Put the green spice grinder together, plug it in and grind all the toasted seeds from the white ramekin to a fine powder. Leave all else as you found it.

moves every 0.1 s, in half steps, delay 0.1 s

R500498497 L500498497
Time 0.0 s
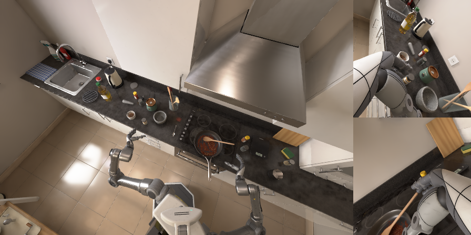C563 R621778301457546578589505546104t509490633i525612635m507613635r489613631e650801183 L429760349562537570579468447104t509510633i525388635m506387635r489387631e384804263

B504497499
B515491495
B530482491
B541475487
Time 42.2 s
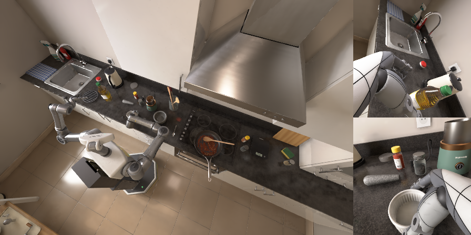C563 R381826426445574538557500582103t509490633i525608636m507611635r489611632e477786357 L285760439556537574583468454104t509510633i525388635m506387635r489387631e248803350

hold
Ri500502499
hold
hold
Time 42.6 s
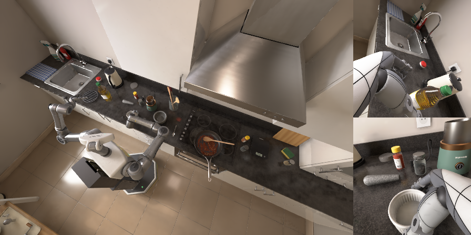C563 R381826426445574538557500582104t509490633i525610636m507612635r489613632e477786357 L285760439556537574583468454104t509510633i525388635m506387635r489387631e248803350

R502490496
R505480494
R512466489
R517452486
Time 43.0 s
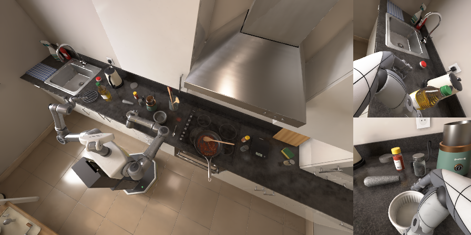C563 R382824425445574538557500582104t509490633i525608636m507612635r489613632e477785357 L285760439556537574583468454104t509510633i525388635m506387635r489387631e248803350

R520440483
R523432481
R541432481500502497500
R558434479499504496500
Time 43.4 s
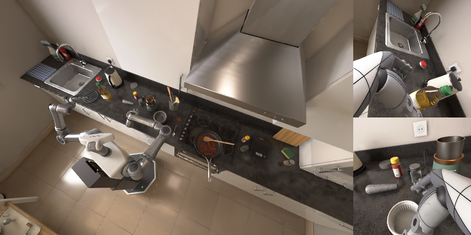C563 R387812422445574539558500582104t509490633i525608636m507612635r489613632e482778356 L285760439556537574583468454104t509510633i525388635m506387635r489387631e248803350

R578438479499508491500e551454472
R593440479498510490500
R598442480496510488500
R598444480495510489500
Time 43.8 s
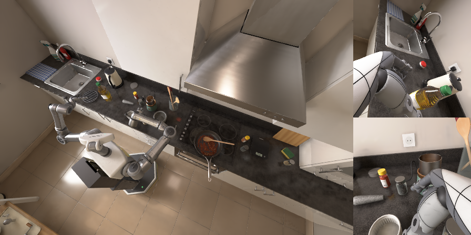C563 R403800419452577541562497578104t509490633i525608636m507612635r489613632e492768351 L286760439556537574583468454104t509510633i525388635m506387635r489387631e248803350

R597444481495510489500
R598444480496510488500
R599442482496510488500
R599442482496510488500
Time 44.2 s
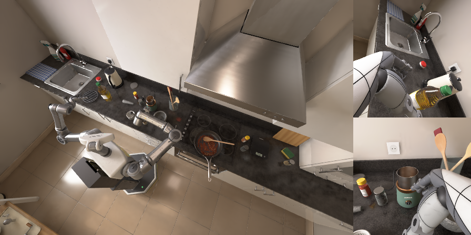C563 R424789416461582542567494574104t509490633i525608636m507612635r489613632e503757340 L285760439556537574583468454104t509510633i525388635m506387635r489387631e248803350

R599442482496510488500
R598444480496510488500
R597446479498510490500
R596448477496510491500
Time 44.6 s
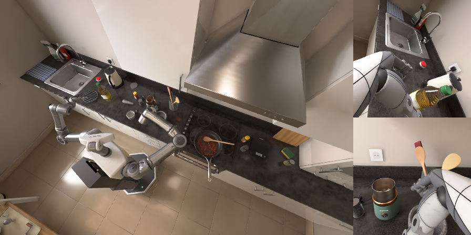C563 R447776412472586543572490568104t509490633i525608636m507612635r489613632e514745324 L285760439556537574583468454104t509510633i525388635m506387635r489387631e248803350

R594452471496512491500
R590458464497514492500e525480438
R587466457497514492500
R585474450497514495500
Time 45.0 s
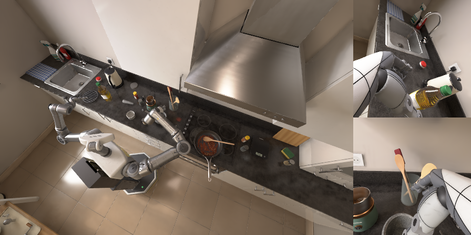C563 R466768406480588543577487562104t509490633i525608636m507612635r489613632e520741311 L285760439556537574583468454104t509510633i525388635m506387635r489387631e248804350

R582482443496514498500
R579490435496516498500
R576496427496518498500
R572502421496518501500
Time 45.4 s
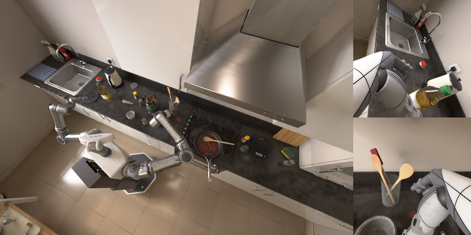C563 R481766396485589543583487555104t509490633i525608636m507612635r489613632e524739298 L286760439556537574583468454104t509510633i525388635m506387635r489387631e248804350

R570510415497518502500
R569514410497520502500
R567516407495520503500
R564516407496520505500
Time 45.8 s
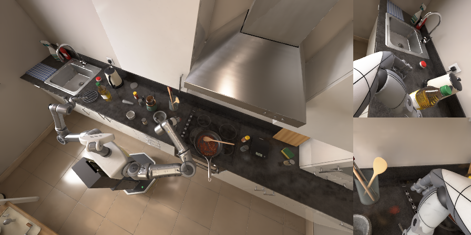C563 R495768379490590543589489543104t509490633i525608636m507612635r489613632e527739278 L286760439556537574583468454104t509510633i525388635m506387635r489387631e248804350

R566518405496520505500
R566518405495520503500
R566518405495520503500
R565516408496520505500
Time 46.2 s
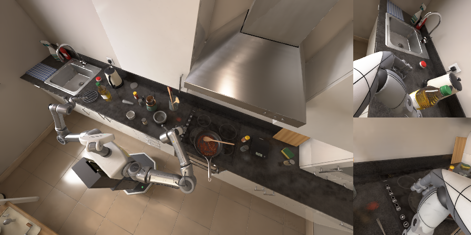C563 R509772360493591542595493531104t509490633i525608636m507612635r489613632e525739255 L286760439556537574583468454104t509510633i525388635m506387635r489387631e248804350

R567516407496520505500
R567518407495520503500
R567518407497520502500
R564516409498520504500
